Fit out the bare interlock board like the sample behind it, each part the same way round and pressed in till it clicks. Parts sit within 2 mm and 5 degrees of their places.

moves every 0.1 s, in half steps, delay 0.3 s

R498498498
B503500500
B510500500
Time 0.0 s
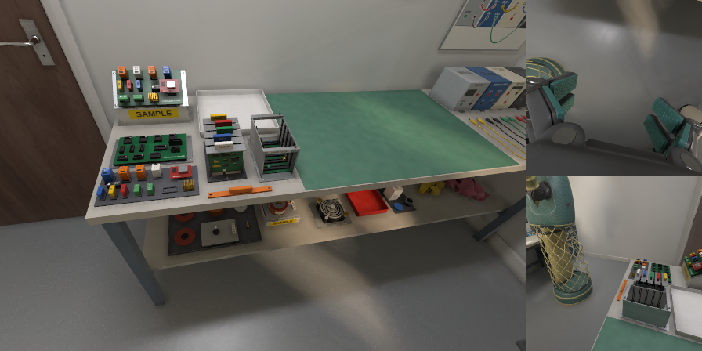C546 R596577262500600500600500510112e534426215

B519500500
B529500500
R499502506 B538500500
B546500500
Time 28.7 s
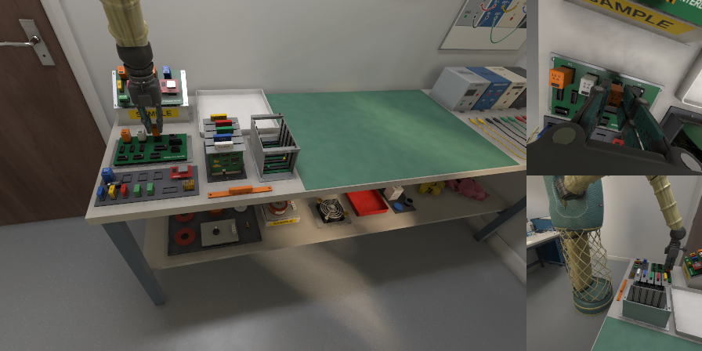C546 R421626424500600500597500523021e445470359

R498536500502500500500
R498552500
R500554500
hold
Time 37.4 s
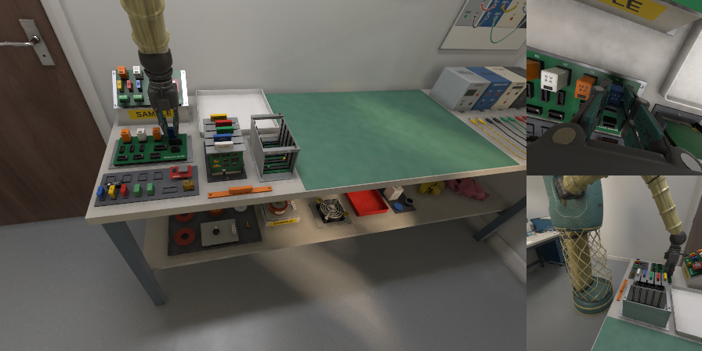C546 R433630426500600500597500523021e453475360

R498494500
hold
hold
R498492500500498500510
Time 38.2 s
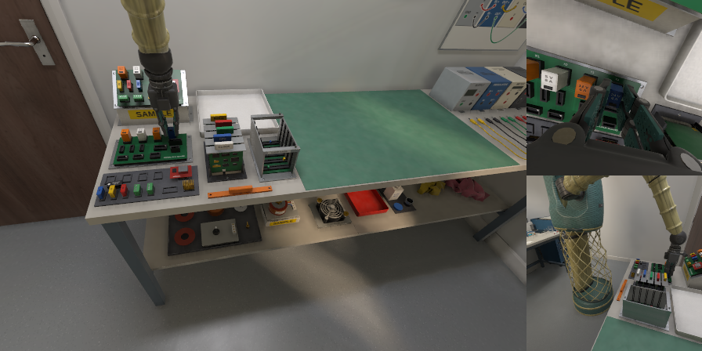C546 R432629426500600500597500523027e453473360

hold
hold
R500500498
hold
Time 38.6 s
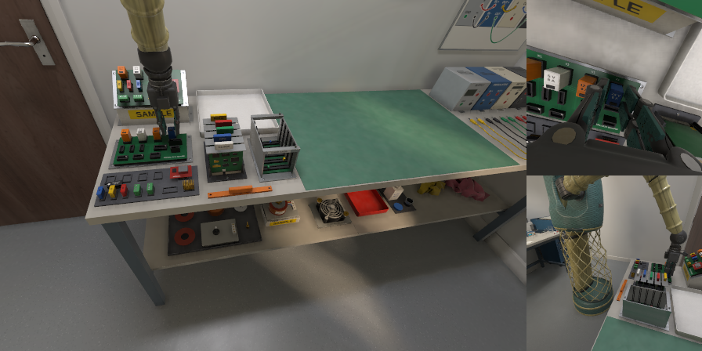C546 R432629426500600500597500523029e453473360

R500494498
R498480498
R492470485
R483470458
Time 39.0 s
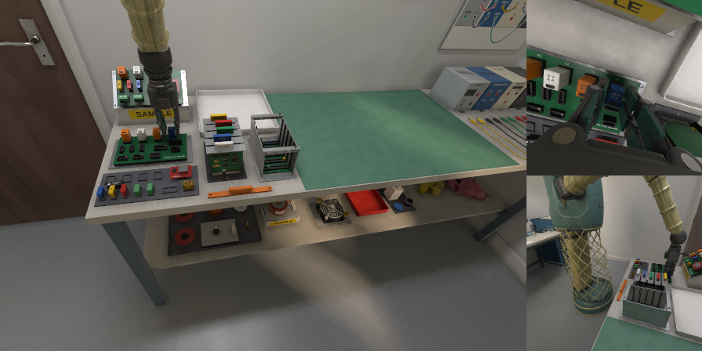C546 R432629426500600500597500523029e453473360

R474478430500500500487
R465490407
R460500394
R457506390500502498500
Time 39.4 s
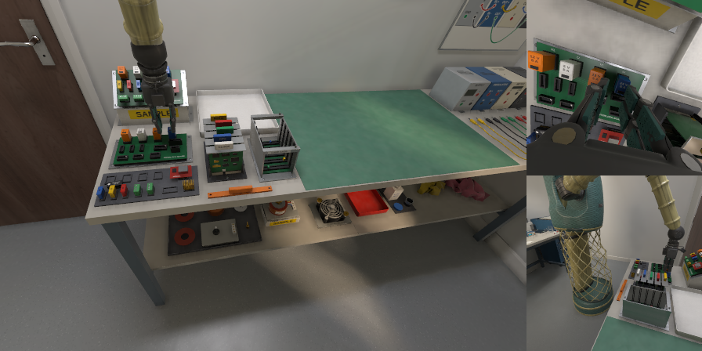C546 R430623420500600501597500523029e452467358

R460510392
R460512394
R460516392
R460518394
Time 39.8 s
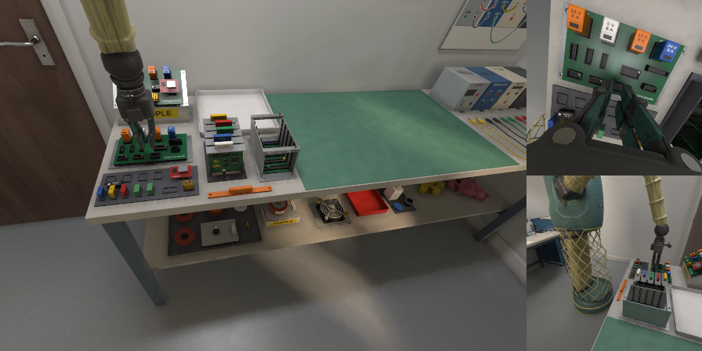C546 R422624398501600501597499523016e441457353

R463518402
R466518409
R474516428
R483514456
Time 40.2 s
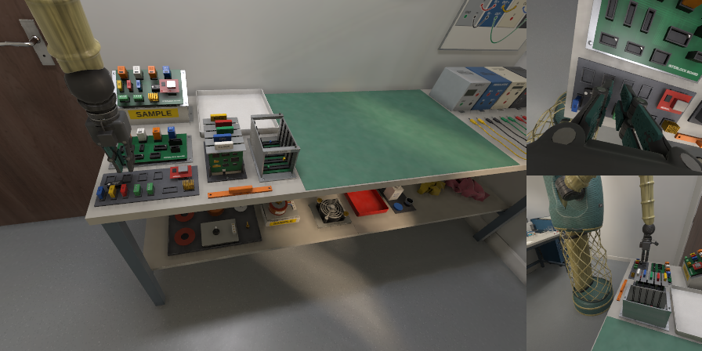C546 R413627375501600501597499523016e426453349

R491510477
hold
R500500498
hold
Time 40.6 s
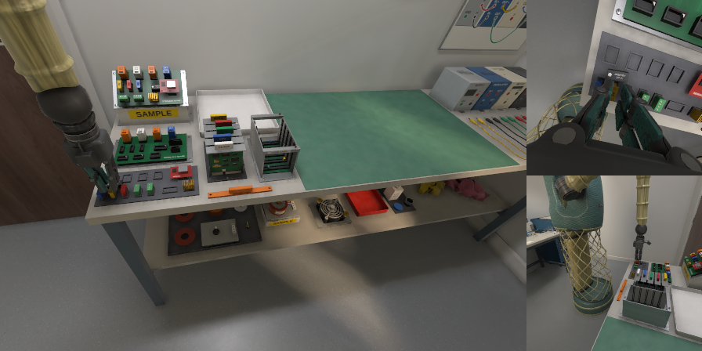C546 R408631362501600501597499523016e415454346

hold
hold
R500508500
R500514500
R500516500
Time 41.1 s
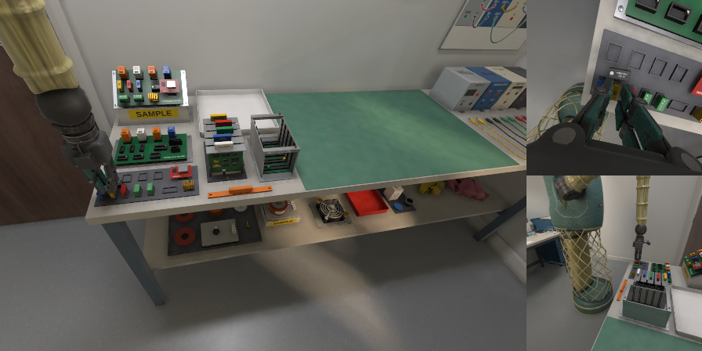C546 R408631362501600501597499523016e414454346

R500514502
R500510502
R500506500
R500504498
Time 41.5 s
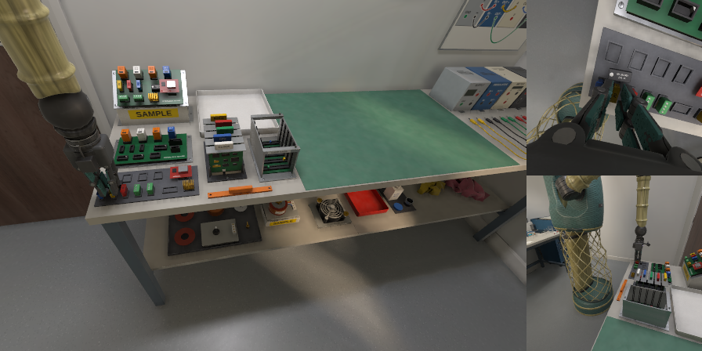C546 R408634362501600500597499523016e414456347

hold
hold
R500500500500500500484
hold
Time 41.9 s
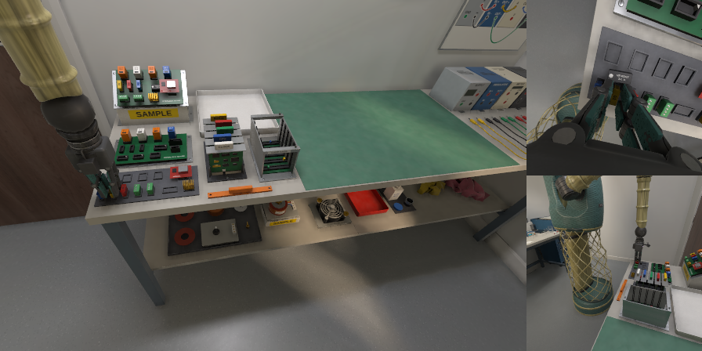C546 R408635362501600501597499523016e413458348

hold
hold
hold
hold
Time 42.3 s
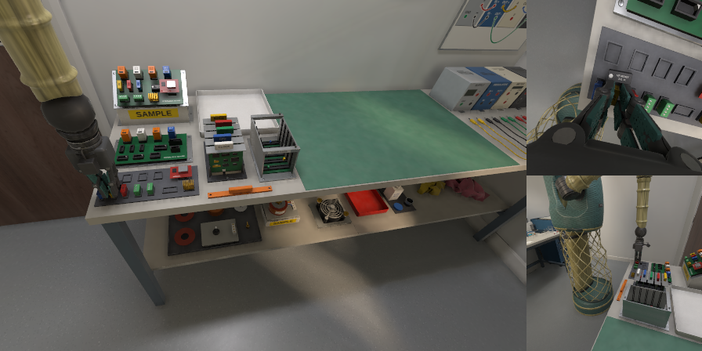C546 R408635362501600501597499523011e413458348

R500488500
R500474502
R496458517
R490450537
R483456564
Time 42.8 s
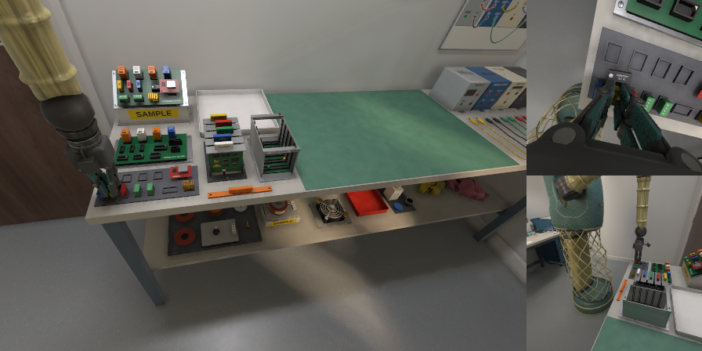C546 R408634362501600501597499523011e414457347

R477470585
R475486595e536514518
R475498597e531528523
R477506599e521536524
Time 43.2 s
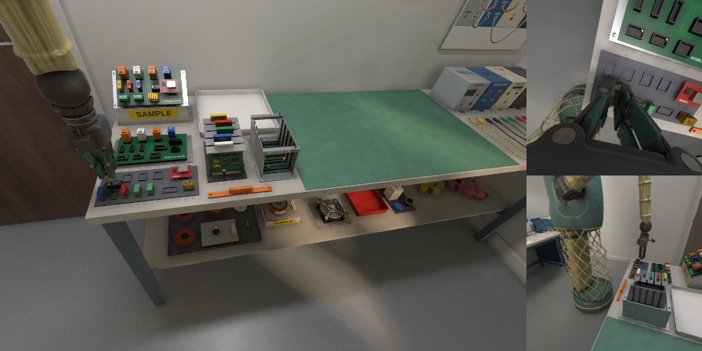C546 R406624372501600501597499523011e417450345

R476510593e511544523
R479512579e506542519
R483514562e502538516
R489512544e497528510
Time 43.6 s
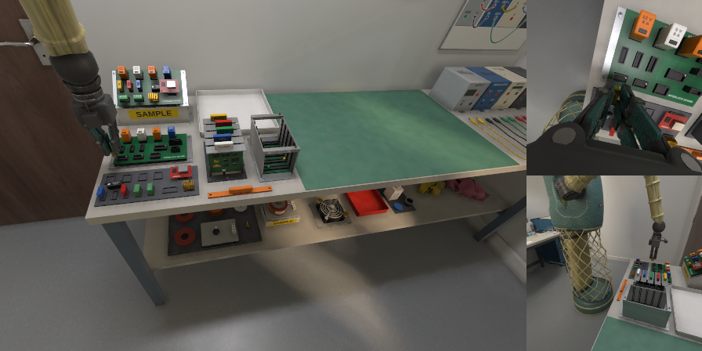C546 R400624393501600500597499523011e423455349

R493510525e499522508
R497504510e500510504
Re500502500
hold
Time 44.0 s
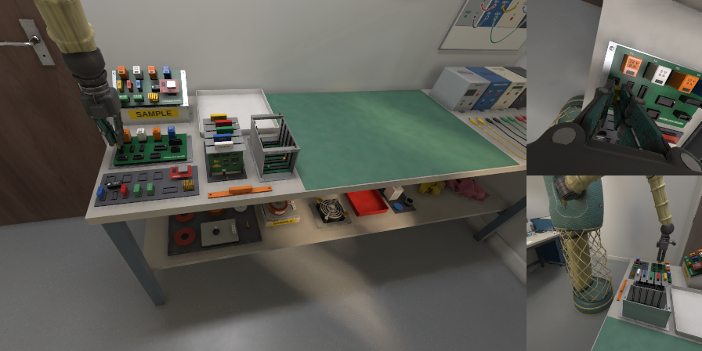C546 R397627406501600500597499523011e425464353

hold
R498500500
hold
hold
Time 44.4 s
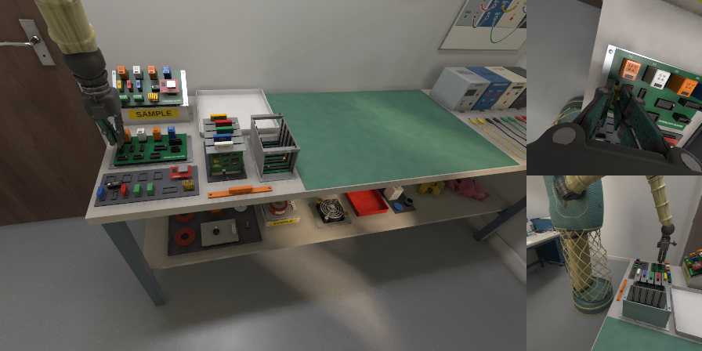C546 R397627406501600501597499523011e425465353

hold
R500502500
R500506500498498502500
R500510500
R500514500
R500518500
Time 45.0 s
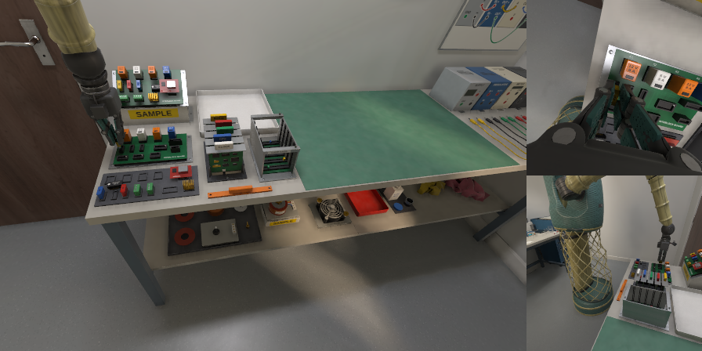C546 R397627406501600501597499523011e424465353

R500522500
R500532500
R500544500
R500546500
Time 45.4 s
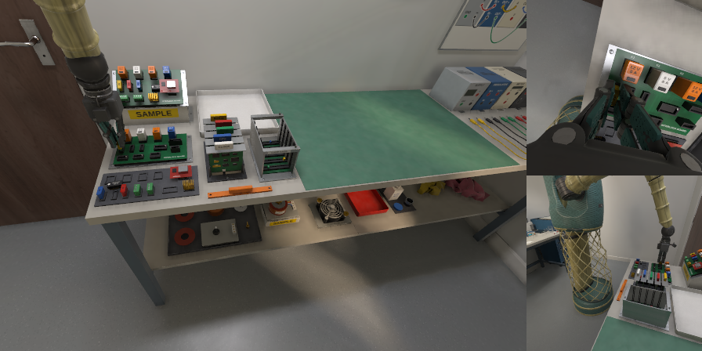C546 R397630406500600500597500524011e426467355

R498544500
R500532500
R500518500
R500504500
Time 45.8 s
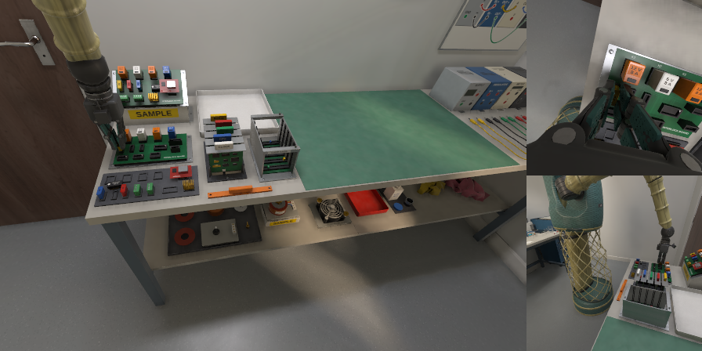C546 R397631406500600500597500523011e425469355

R498494500
R498492500
hold
hold
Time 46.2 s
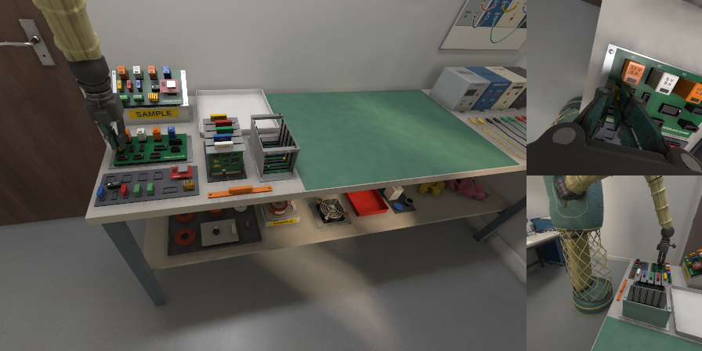C546 R397631406499600500597501523011e425469355

R498492500500500500510
R498492500500500500505
hold
hold
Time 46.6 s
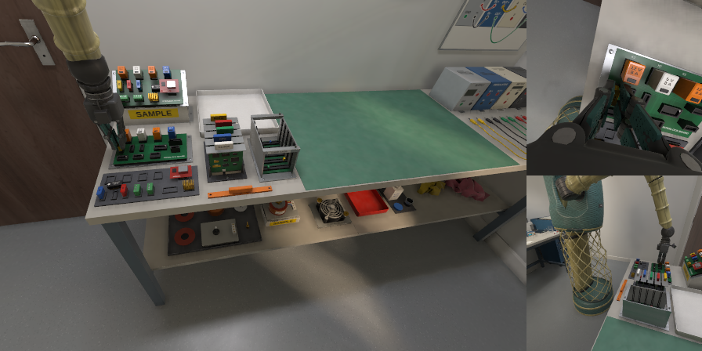C546 R397631406500600500597500523011e425468355

hold
hold
R500500498
hold
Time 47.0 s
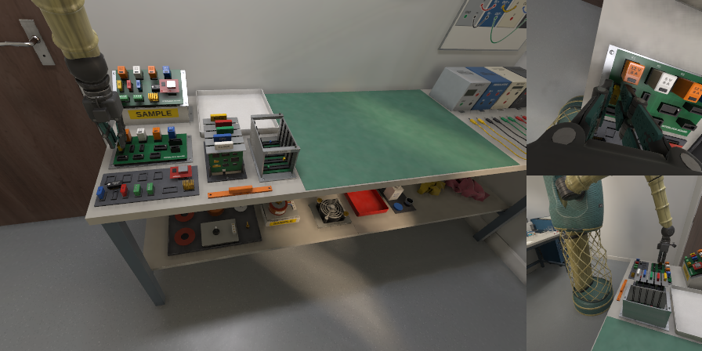C546 R397630406500600500597500523016e425468355

hold
R504490496
R506480485
R517478458
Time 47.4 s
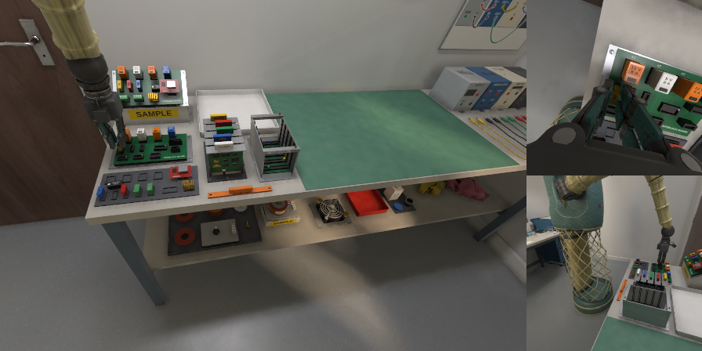C546 R397630406500600500597500523016e425468355

R528486430
R538494407
R543500399500502500500
R544506394
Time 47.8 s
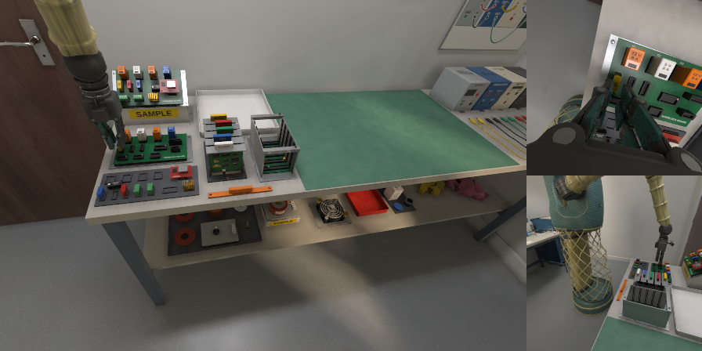C546 R400627400500600500597500523016e426463353

R545510396
R538512407
R533514420
R524512443
